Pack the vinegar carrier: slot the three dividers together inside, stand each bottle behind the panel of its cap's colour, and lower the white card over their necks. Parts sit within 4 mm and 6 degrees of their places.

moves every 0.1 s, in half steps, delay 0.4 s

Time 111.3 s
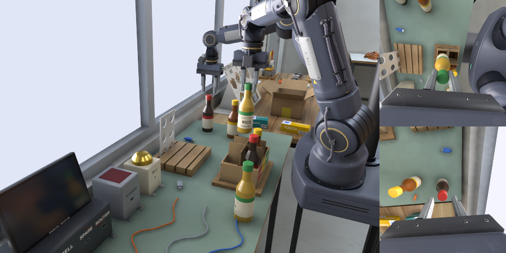C522 R523590590499600500408500540044e598514572 L551565505500600500592500460027e565491429

R500498494 L501498496
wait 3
R501508498 L500506500
R501520496 L500516500502500500500
R501534496500500498500 L500528498
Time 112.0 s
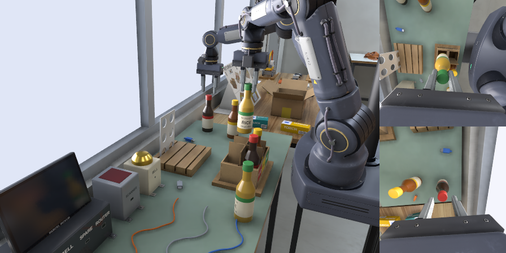C522 R523590589499600500408500540044e598514572 L551565504500600500592500460027e565491429

R501540498 L501536498
R502534500 L501548498
R502522500500500502460 L504558499
R501510498500500500460 L503562497
R501502498500500500460 L501564498
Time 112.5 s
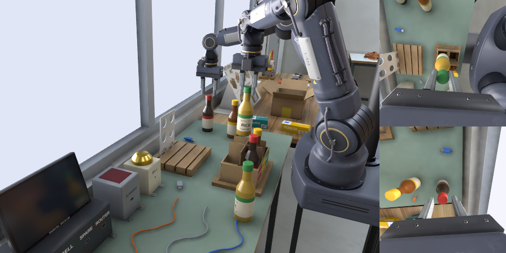C522 R523594589500600499408500540044e597515573 L551569505500600501592500460027e564491429

R501498498500500500464 L501566498
L501568498
L501556498
L501538498
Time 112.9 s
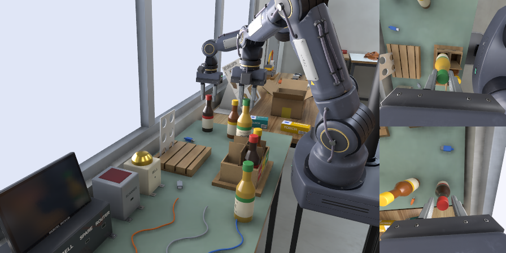C522 R523599589500600499408500540037e596517574 L551581505500600501592500460027e561492432

L501522498
L501514498
L501506498
hold
